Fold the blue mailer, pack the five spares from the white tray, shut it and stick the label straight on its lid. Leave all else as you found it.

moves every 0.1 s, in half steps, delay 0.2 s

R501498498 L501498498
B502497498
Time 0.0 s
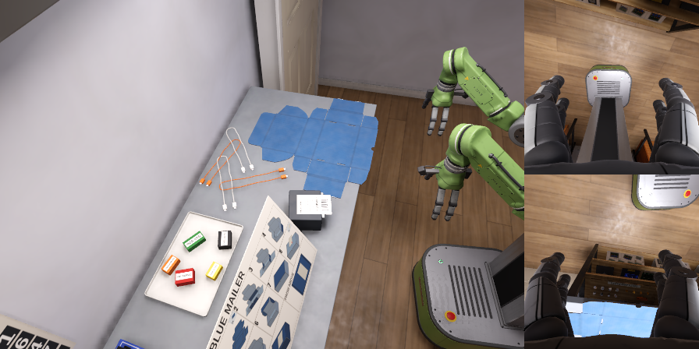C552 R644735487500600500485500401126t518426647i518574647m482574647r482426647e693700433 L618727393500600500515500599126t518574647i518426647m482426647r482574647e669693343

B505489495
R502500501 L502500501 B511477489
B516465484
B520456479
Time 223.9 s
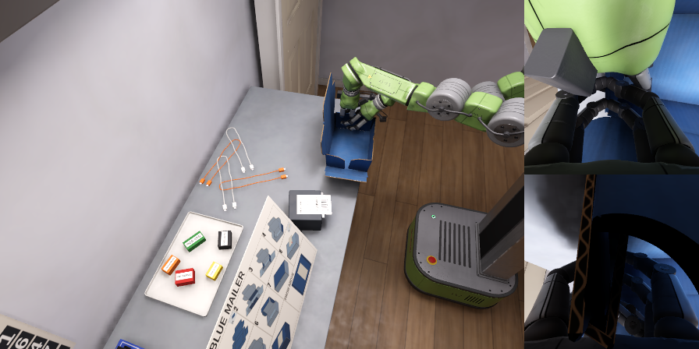C552 R568751506432572516476500403022t519481647i518519646m482519646r482481646e686715487 L567738505504597525476525406000t519498644i518489646m482490647r482500645e622672440

Rm500496500 Lt500491496i500523490m500524488r500484491
R500502504t500499500i500501500m500496500r500505500 Lt500494497i500519492m500520491r500488494
Rt500499500m500496500r500501500 Lt500493496i500521491m500522490r500487492
Rm500496500r500499500 Lt500491495i500522490m500523489r500485491
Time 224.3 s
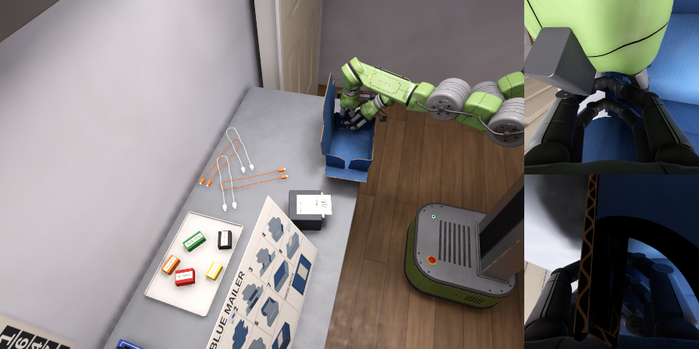C552 R568751506432572516476500403016t519485646i518517647m482515646r482485647e686715487 L567738505504597525476525406000t519499644i518489647m482490647r482500645e622672440

Rt500501500i500498499m500499499r500502499 Li500523490m500524488r500484491
Rt500505498i500492497m500493497r500509497 Lt500489495i500524489m500525488r500483490
Rt500509497i500486496m500488495r500514495 Lt500489494i500525488m500526486r500482489
Rt500509496i500485494m500486494r500516493 Lt500488493i500526487m500528485r500481488
Ri500489496r500514494 Lt500487493i500527486m500529485r500479487
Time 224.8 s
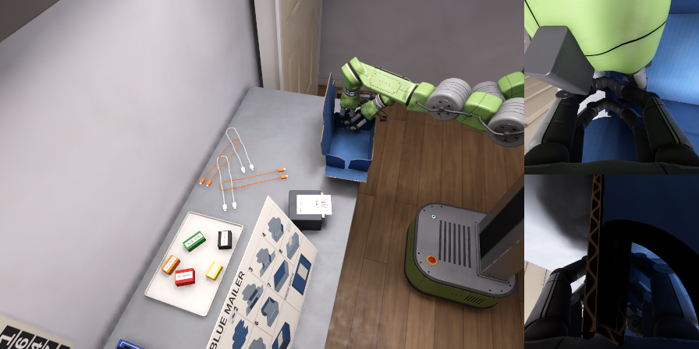C552 R568751507432572516476500403013t519487646i518516646m482512646r482487646e686715487 L567738505504597525476525406000t519499644i518490646m482490647r482500645e622672440

Ri500494498 Lt500486492i500528485m500530484r500478486
Rt500505498 Lt500485492i500530484m500531483r500477485
L502526494t500488493i500527486m500528485r500480487
L502514496t500502499i500512494m500513493r500496495
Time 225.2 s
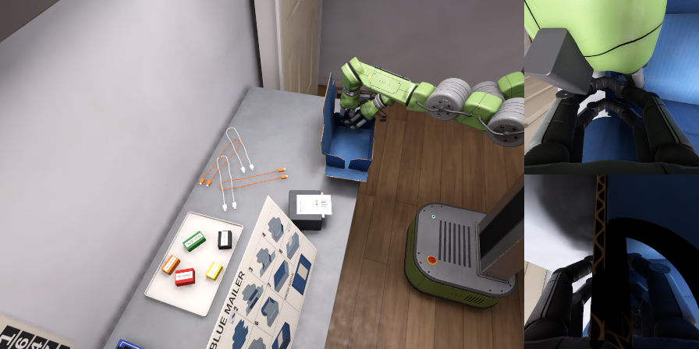C552 R568751507432572517476500403005t519489645i518511644m482510645r482489646e686715487 L567738505504597525476525406000t519499644i518490646m482490647r482501645e622672440

L502502496t500519502i500493499m500493498r500516501
L503486493t500525502i500484500m500484499r500525501
L503468482t500526503i500481502m500480501r500527503
L505456467t500523502i500487502m500486502r500516502
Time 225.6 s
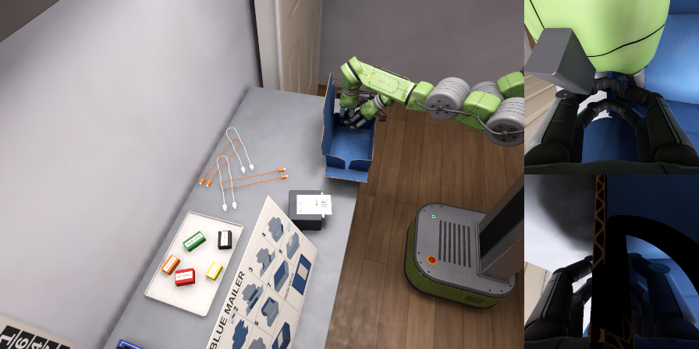C552 R568751507432572516476500403005t519490644i518511644m482510645r482490645e687716487 L566737505504597523476524406008t519510645i518486645m482487645r482511645e623671440

L503460447497500501500t500519501m500495500r500506500
L498476421490498502500t500517501i500499500m500499500e512520462
Rm500488495 L495488404487498505500t500502501r500499500
L495496398484500506500t500493500
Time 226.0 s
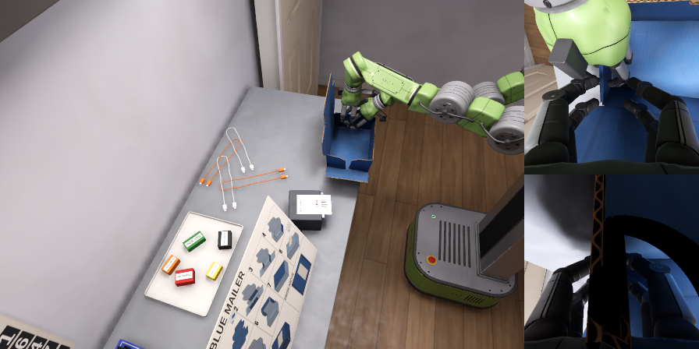C552 R568751507432572517476500403005t519490644i518511645m482510645r482490645e687716487 L566730495502598521477521405045t518534646i518474647m482474646r482526646e625673434

L493500397484500506500t500491500
L493504397485500505500t500494500
L494510396487500505500t500497500
L496512396488500504500
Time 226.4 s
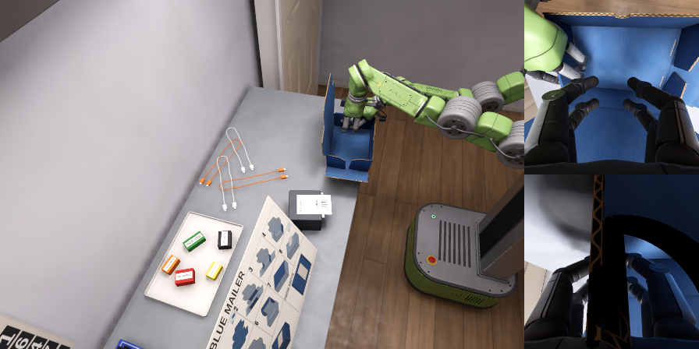C552 R568751507432572516476500403005t519490645i518511645m482510645r482490645e687715487 L564729474497599511476510403037t518527646i518474647m482474647r482526647e630679425

L496514396488500504500
L493514397490500504500
L494512415490500502500
L499506456
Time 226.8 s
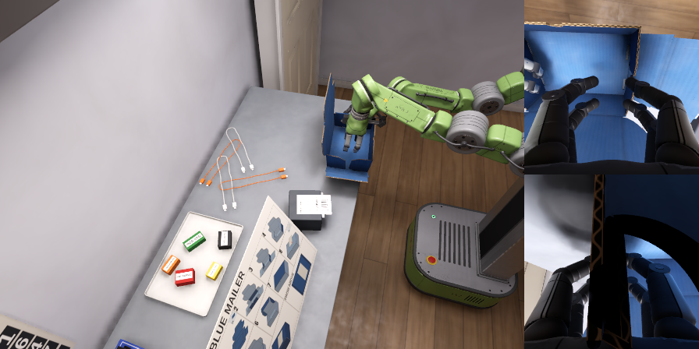C552 R568751507432572516476500403005t519490645i518511645m482510645r482490645e687715487 L562732452493600504476502403036t518526647i518474647m482474647r482526647e634685415

hold
hold
hold
L503498499
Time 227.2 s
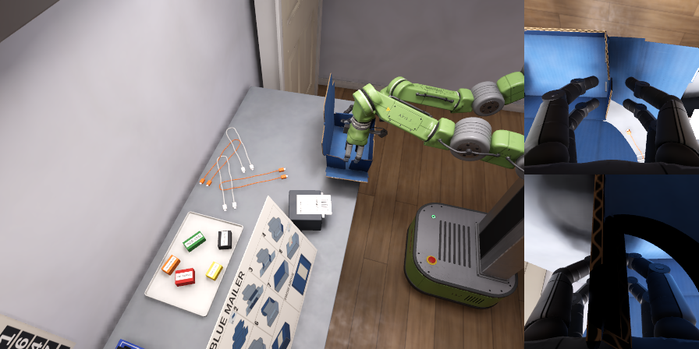C552 R568751507432572516476500403005t519490645i518511645m482510645r482490645e687715487 L561733446493600501476500403036t518526647i518474647m482474647r482526647e634685413

hold
hold
L503498499
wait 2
L500516500t500498500i500503500m500502500r500497500
L498532499t500495500i500506500m500505500r500495500
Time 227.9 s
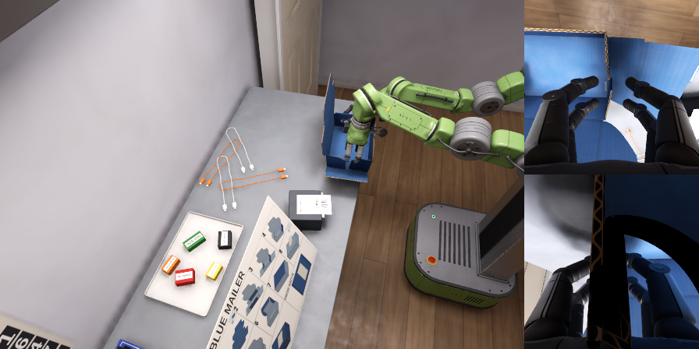C552 R568751507432572516476500403005t519490645i518511645m482510645r482490645e687715487 L562733446493600501476500403036t518526647i518474647m482474647r482526647e634685413

L498542499r500495500
L498546499t500495500i500506500m500505500r500495500
L500548500t500495500i500506500m500505500r500495500
L502546501t500495500i500506500m500505500r500495500
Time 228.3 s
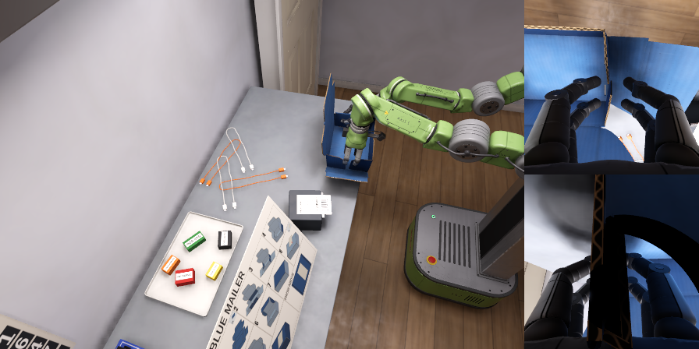C552 R568751507432572516476500403005t519490645i518511645m482510645r482490645e687715487 L561740446494600501476500403027t518522646i518479647m482478647r482521647e634689413

L504530502t500495500i500506500m500505500r500495500
L503514503t500495500i500506500m500505500r500495500
L503504503t500495500i500506500m500505500r500495500
L505504504t500495500i500506500m500505500r500495500
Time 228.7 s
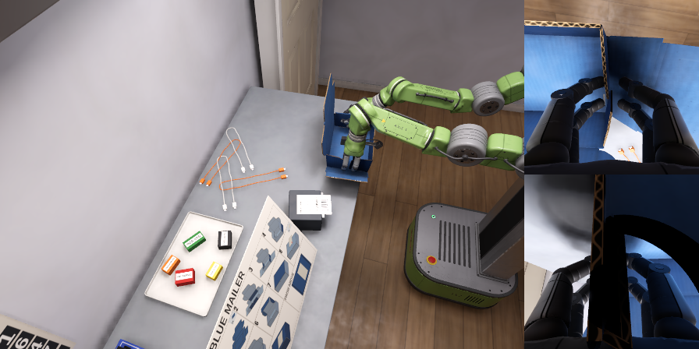C552 R568751507432572516476500403005t519490645i518511645m482510645r482490645e687715487 L561748447494600501476500403014t518516646i518485647m482483647r482516647e634692413

L504504506t500495500i500506500m500505500r500495500
L502504505t500495500i500506500m500505500r500494500
Lt500495500m500505500r500494500
L502500501t500501500i500501499m500505500r500494500
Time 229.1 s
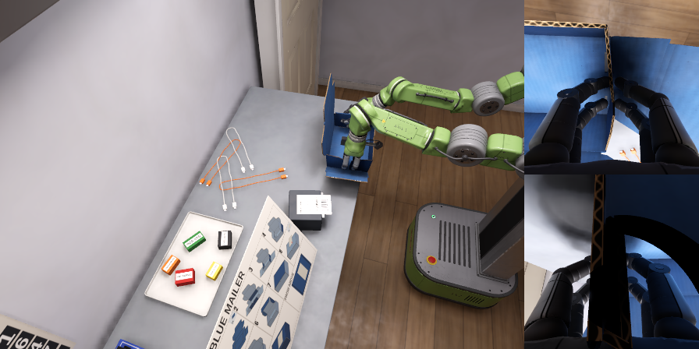C552 R568751507432572516476500403005t519490645i518511645m482510645r482490645e687715487 L561750448493600501476499403002t518510647i518492647m482489647r482511647e635693413

L503504499m500503500r500499500
L503510499t500488494i500519490m500516492r500484491
L503514499t500476487i500532480m500529481r500470480
L502516501t500469481i500540471m500539471r500460470
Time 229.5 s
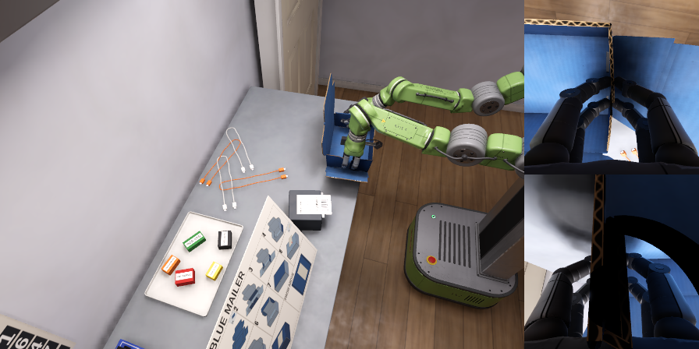C552 R568751507432572516476500403005t519490645i518511645m482510645r482490645e686715487 L561750448493600501476500403001t518510647i518493647m482491647r482508648e635693413

L504520502
L504522500t500472482m500537474r500462472
L503522497
hold
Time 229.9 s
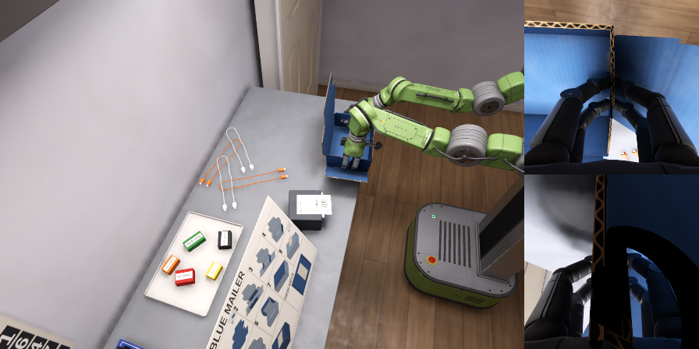C552 R568751507432572516476500403005t519490645i518511645m482510645r482490645e686715487 L561751449492600502476500403000t518507646i518495646m482494645r482506646e635693414

hold
hold
R491500501 L496520498
R483500504 L491520501
R481500505 L487520501
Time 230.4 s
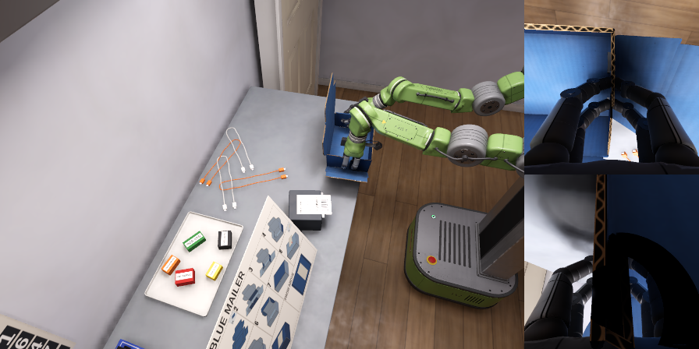C552 R568751507432572516476500403005t519490645i518511645m482510645r482490645e686715487 L561751449492600502476500403000t518507646i518495646m482493645r482506645e634693414

R481502505 L487520501
R481502503 L487520501
R483502504 L488520502
R488502502 L494520500
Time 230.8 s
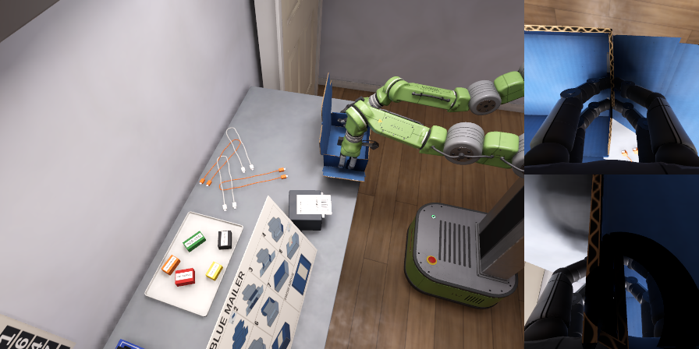C552 R564751508432572516476500403005t519490645i518511644m482510645r482490645e682714488 L557751450492600502476500403000t518507646i518495646m482493645r482506645e631692415

hold
hold
L501524498t500474484i500537474m500534476r500465475
L501526498t500478487i500533479m500530481r500469480
L501530498500500496500t501480489i500530482m500527484r500472483
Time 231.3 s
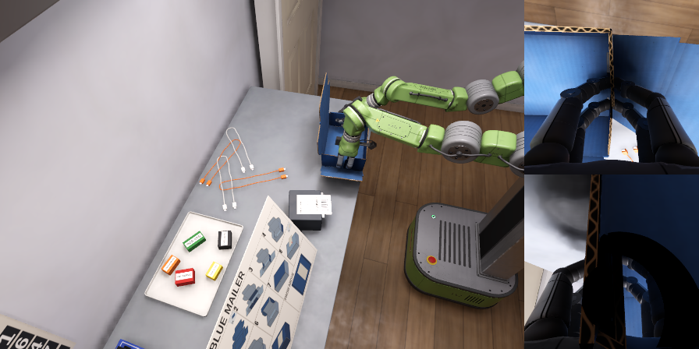C552 R563751508432572516476500403005t519489645i518511644m482510645r482490645e681714488 L556751450492600502476500403000t518507646i518495646m482494645r482506645e630691415

L502532496t501482491i500527485m500524487r500475486
L502534496498500495500t501483491i500526486m500523488r500476487
L502536496t501484492i500524487m500521489r500478488
L503534497498502495500i500523488m500520490r500479489
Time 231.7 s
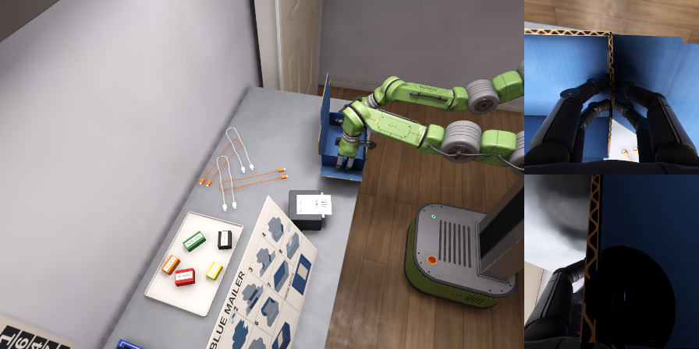C552 R563751508432572516476500403005t519489645i518511644m482510645r482490645e681714488 L556752450493600502476500403000t518507646i518495646m482493645r482506645e629691415

Lt500485493
Li500522489m500519491r500480490
Lt500486493
hold
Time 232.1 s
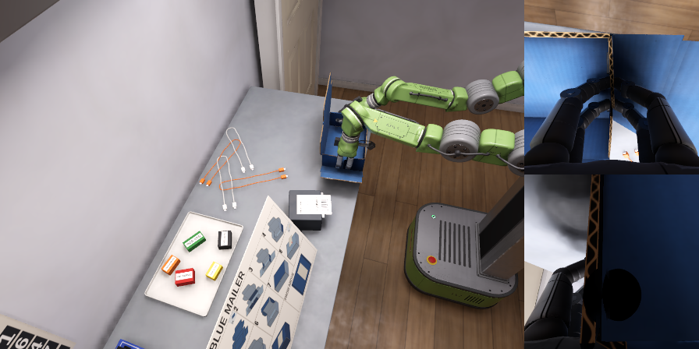C552 R563751508432572516476500403005t519489645i518511644m482510645r482490645e681714488 L556752450494600501476500403000t518507646i518495646m482493645r482506645e629691416

R498502499499500502500 Li500521489m500518491
R496506500500500504500 L503526497t501486494i500521490
R496510500503500508500 L503520497r500481491
R496514500504500510500e508506497 L503516497e501512498
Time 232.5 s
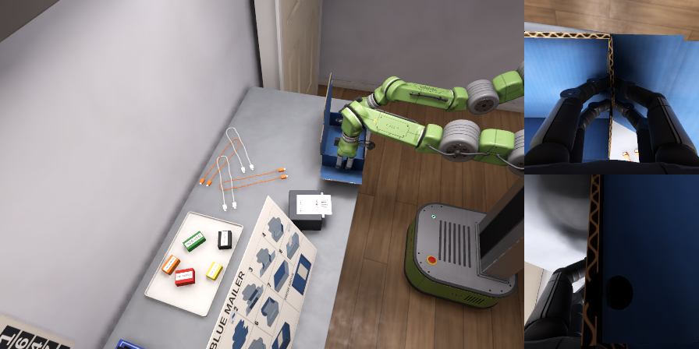C552 R562751508431571516476499403005t519490645i518510644m482510645r482490645e681714488 L556752450494600501476500403000t518507646i518495646m482493645r482506646e628690416

R496518500502500512500e516512498 L503512497
R497522501502500512500 L503512497
R496526500504500512500
R495530502505500515500i500492497m500489495
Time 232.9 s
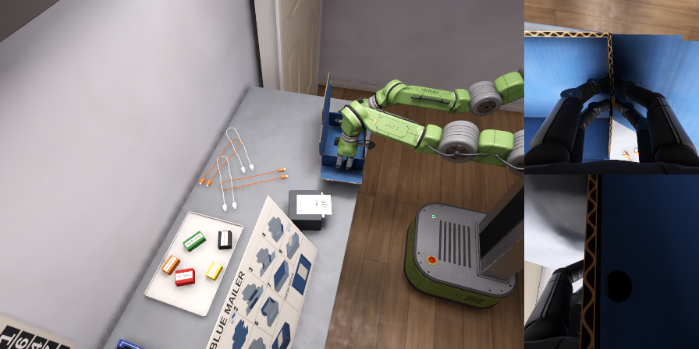C552 R562751508427566517477499403005t519490644i518510644m482511645r482490645e684716488 L556752450494600501476500403000t518508646i518495646m482493645r482506646e628691416

R495534502504500517500 L505514498499500497500
L503514499
hold
hold
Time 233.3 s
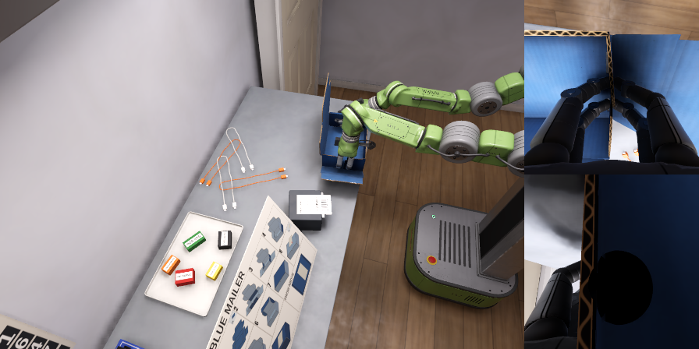C552 R561751508425564517477499403005t519489644i518510644m482511645r482490645e684716488 L556752450495600501476500403000t518508646i518495646m482493645r482506646e628691416

R497538503507502518500
R497540503508502523500
R498544504508500523500
R502550505509502521500
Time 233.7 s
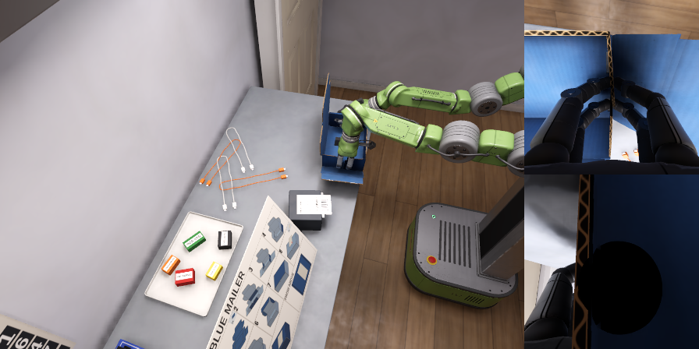C552 R561750508423561517477498403005t519489645i518510644m482511645r482490645e685717487 L557752450495600501476500403000t518508646i518495646m482493645r482506646e628691416

hold
hold
hold
hold
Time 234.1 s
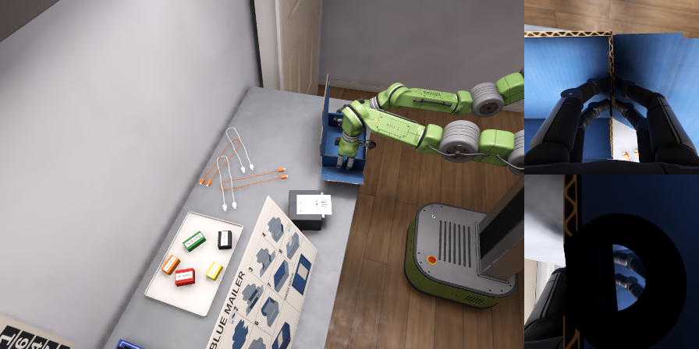C552 R560749507419557515478495403005t519487645i518509644m482510645r482489646e685717487 L557752450495600501476499403000t518508647i518495646m482493645r482506646e628691416

R508546508510502506500t500504499i500497499m500494498r500506498
R506532507507502505500t500501500i500500501m500500501r500501500
R505516504502502505500t500499500i500501500m500501500r500499500
R502502501497500507500t500498500i500501500m500502500r500498500
R503498499498500504500t500497500i500502499m500502499r500498500 Lm500517492
